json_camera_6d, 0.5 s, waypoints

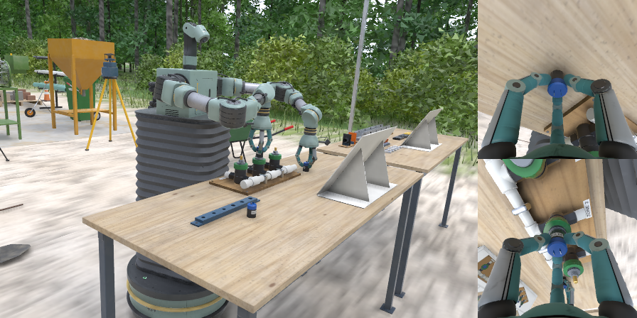R 91 -41 1639, -6 97 23, -2 -24 97, 25, tips 0 -20 146, 17 10 146, -18 11 146. L 331 26 1846, -6 97 24, 51 23 -83, 25, tips 0 20 146, 18 -10 146, -19 -11 146. Base. Camera 484, 6 -97 -24
{"right": {"position": [0.091, -0.041, 1.639], "rotation": [-0.998, -0.051, -0.036, -0.023, -0.236, 0.971], "gripper": 0.025, "thumb": [0.000, -0.020, 0.146], "index": [0.017, 0.010, 0.146], "middle": [-0.018, 0.011, 0.146]}, "left": {"position": [0.331, 0.026, 1.846], "rotation": [0.860, -0.070, 0.506, 0.507, 0.234, -0.830], "gripper": 0.025, "thumb": [0.000, 0.020, 0.146], "index": [0.018, -0.010, 0.146], "middle": [-0.019, -0.011, 0.146]}, "base": [0.000, 0.000, 0.000]}

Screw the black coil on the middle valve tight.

{"right": {"position": [0.092, -0.042, 1.640], "rotation": [-0.910, 0.050, -0.411, -0.410, -0.242, 0.879], "gripper": 0.039, "thumb": [0.000, -0.029, 0.146], "index": [0.025, 0.014, 0.146], "middle": [-0.024, 0.014, 0.146]}, "left": {"position": [0.331, 0.026, 1.846], "rotation": [0.860, -0.070, 0.505, 0.507, 0.235, -0.830], "gripper": 0.010, "thumb": [-0.001, 0.009, 0.141], "index": [0.008, -0.003, 0.141], "middle": [-0.007, -0.002, 0.140]}, "base": [0.000, 0.000, 0.000]}
